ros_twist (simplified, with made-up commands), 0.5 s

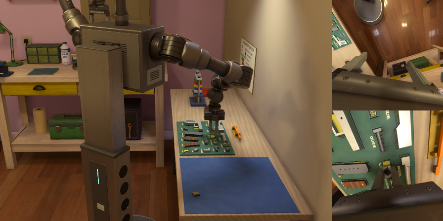R 465 -281 38, -1 0 -100, 55 -83 0, 20. L 367 430 577, 0 0 -100, 0 100 0, 110. Base. Camera -1204 -1049 863, 78 51 -36, 54 -84 0

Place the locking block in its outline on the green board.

right_twist: {linear: {x: 0.001, y: 0.003, z: -0.017}, angular: {x: 0.00, y: -0.01, z: 0.00}}
right_gripper: {position: 0.012}
left_twist: {linear: {x: 0.000, y: 0.000, z: 0.000}, angular: {x: 0.00, y: 0.00, z: 0.00}}
left_gripper: {position: 0.110}
cmd_vel: {linear: {x: 0.000, y: 0.000}, angular: {z: 0.000}}
